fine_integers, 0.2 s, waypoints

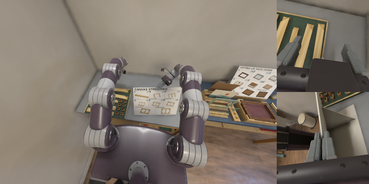R 504 -80 263, -46 63 -62, 86 14 -50, 7. L 595 384 264, -2 71 -70, 100 2 -1, 94. Base. Camera 16 11 899, 55 8 -83, 15 -99 0
50354,-8000,26252,-16300,-15469,-1345,697,59458,38438,26438,-17375,-17560,-7155,9400,0,0,0

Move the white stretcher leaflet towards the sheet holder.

50410,-7999,26359,-16309,-15486,-1353,40,59443,38438,26448,-17373,-17560,-7159,9400,-11,6,1
